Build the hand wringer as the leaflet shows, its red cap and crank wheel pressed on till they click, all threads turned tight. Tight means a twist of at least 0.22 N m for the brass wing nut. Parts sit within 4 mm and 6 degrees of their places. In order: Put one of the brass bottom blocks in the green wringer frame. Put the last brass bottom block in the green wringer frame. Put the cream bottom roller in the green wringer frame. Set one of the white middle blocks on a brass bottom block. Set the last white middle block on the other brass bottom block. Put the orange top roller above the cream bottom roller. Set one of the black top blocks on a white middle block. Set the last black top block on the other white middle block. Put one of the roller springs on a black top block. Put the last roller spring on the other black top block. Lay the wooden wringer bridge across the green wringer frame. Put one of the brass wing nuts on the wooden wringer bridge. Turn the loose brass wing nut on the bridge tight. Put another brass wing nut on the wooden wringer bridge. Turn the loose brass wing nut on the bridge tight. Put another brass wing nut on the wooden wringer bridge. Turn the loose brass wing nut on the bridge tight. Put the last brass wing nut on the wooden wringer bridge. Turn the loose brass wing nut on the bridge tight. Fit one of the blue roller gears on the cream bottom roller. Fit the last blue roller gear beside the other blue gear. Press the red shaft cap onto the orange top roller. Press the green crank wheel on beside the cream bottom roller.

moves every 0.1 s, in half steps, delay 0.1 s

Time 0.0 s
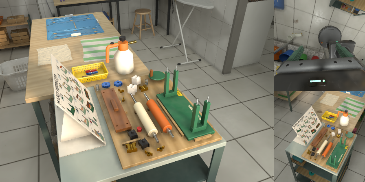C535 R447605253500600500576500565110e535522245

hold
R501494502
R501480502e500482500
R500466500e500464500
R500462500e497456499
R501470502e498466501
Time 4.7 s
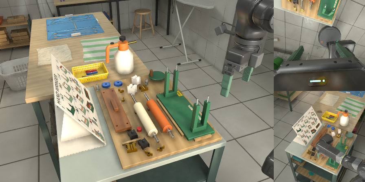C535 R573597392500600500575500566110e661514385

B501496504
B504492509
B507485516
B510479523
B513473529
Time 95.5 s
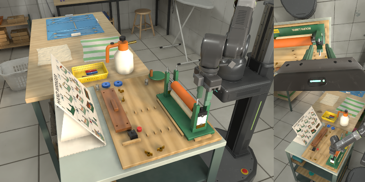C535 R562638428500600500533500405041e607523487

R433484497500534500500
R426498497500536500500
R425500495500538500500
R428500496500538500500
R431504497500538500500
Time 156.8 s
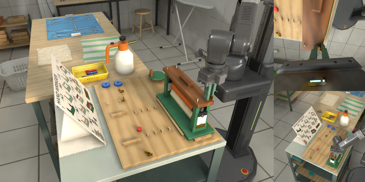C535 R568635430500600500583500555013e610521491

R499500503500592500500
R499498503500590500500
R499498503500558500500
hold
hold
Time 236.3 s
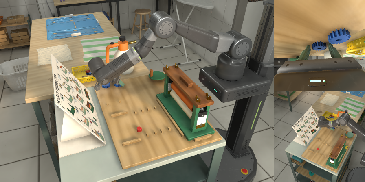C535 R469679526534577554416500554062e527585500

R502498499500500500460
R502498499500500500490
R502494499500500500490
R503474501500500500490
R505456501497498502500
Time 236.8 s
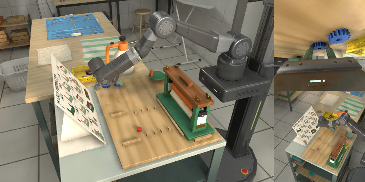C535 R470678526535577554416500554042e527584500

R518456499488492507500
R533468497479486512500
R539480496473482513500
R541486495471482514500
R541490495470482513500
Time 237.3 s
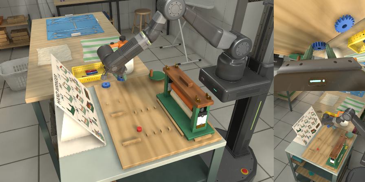C535 R476669525522587544410500544042e536565503

R541490495470482513500
R541490495469482511500
R543488494469482511500
R543488494468482509500
R543488494469482507500
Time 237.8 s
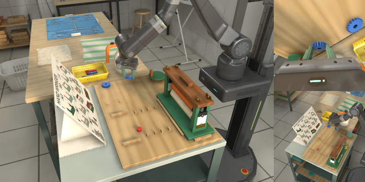C535 R487667524505598520404499528042e549547509

R542488492468482505500
R544486493468482505500
R544486493468482505500
R544486493468482505500
R546486492469482502500
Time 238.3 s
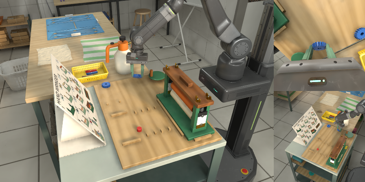C535 R498664522499600490401500511042e559536518

R546486492468482500500
R547484493467480499500
R547484493468480498500
R547482493468482498500
R549484492468482498500
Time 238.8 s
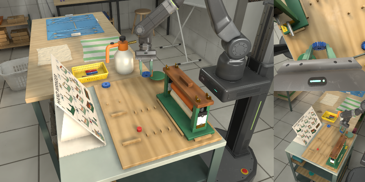C535 R509661520502593464400500496042e564532526

R550484494467482496500
R550482494468482493500
R550482494468480493500
R550482494470480492500
R547484493470482492500
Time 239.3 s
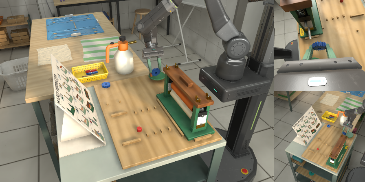C535 R522656518513578439402500479042e564533534

R545488490474484492500
R535504484483490494500
R523516480
R511514484499498498500
hold
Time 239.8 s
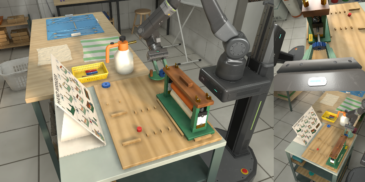C535 R532656515525565428405500468042e560536538

R502498499500500500500
hold
R502502499
R503520498
R505536497498500501500
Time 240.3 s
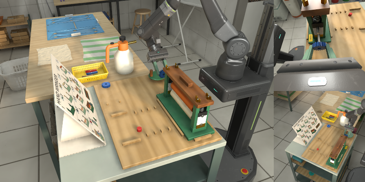C535 R532657514525564428406500467042e559537537

R507542496
R506536494
R507520491
R506506490
R507500489
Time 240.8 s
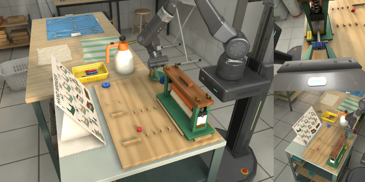C535 R533666512525564427406500467042e553542538

R505498488
R505498488
R506498490
hold
R503498498
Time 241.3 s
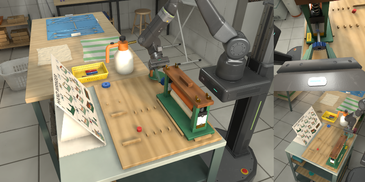C535 R534666510525564427406500467042e553542536

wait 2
R509498481
R515498463
R519498454
R519498457
R515498466
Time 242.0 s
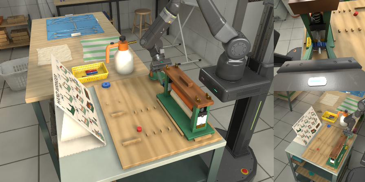C535 R536666503525564428406500467042e554541532

R511498475
hold
hold
hold
R504500500500500500516
hold
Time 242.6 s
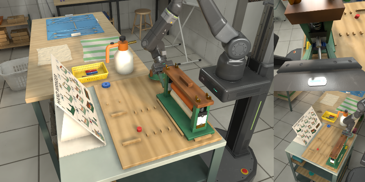C535 R538666498525564427406500467042e554540529

R502498499
hold
hold
hold
R499490510
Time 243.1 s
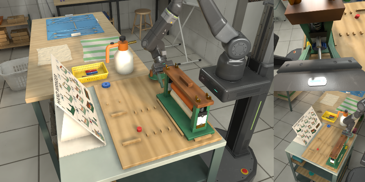C535 R538666498525564427406500467058e554540529

R494476525
R480470537506500503500
R460472542516500507500
R446482534524498509500
R439498522529498511500
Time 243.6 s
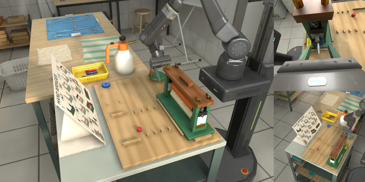C535 R533661505524568431405499467058e559536531

R435508512533498513500
R434508511536498514500
R434508511536498514503
R435508512534500515500
R435508512534500515500
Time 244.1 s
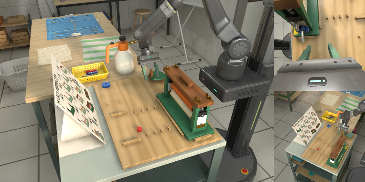C535 R517661509517586453406500465058e561535524

R434506513536498514500
R434506513536498514500
R436506514534498515500
R436504514534498515500
R435504515534498515500
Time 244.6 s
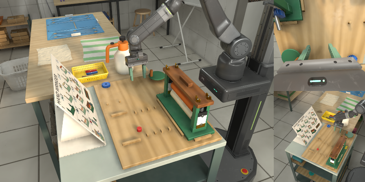C535 R497664514505599486407500464061e558538516

R435504515534500515500
R435504515534500515500
R434502513536498514500
R435502515536498514500
R435502515535498516500
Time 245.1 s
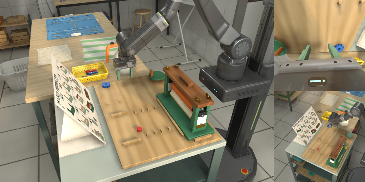C535 R478665518493598519407500463061e551545508

R435500515535498516500
R435498515534498515500
R435500515534498515500
R443508513531498514503
R454522508526498513500
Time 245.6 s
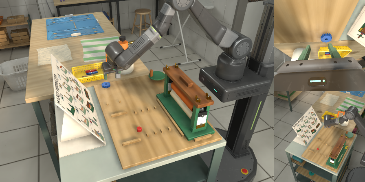C535 R459665522480585548408500461061e542557501

R469532507517498509500
R487538505
R499530503501500502500
hold
hold
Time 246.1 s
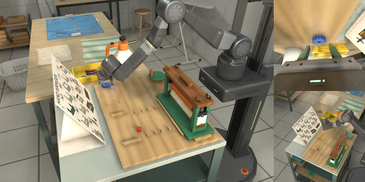C535 R452673523475577559408500460064e535568499

hold
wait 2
R502508499
R502518499500502500500
R501524502
R501522502
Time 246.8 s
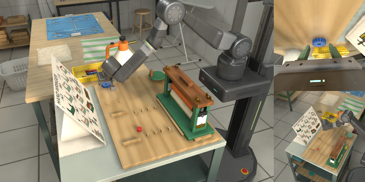C535 R452675523475577559408500461064e534570498

R503512501
hold
hold
R500498500500500500460
R500498500500500500460
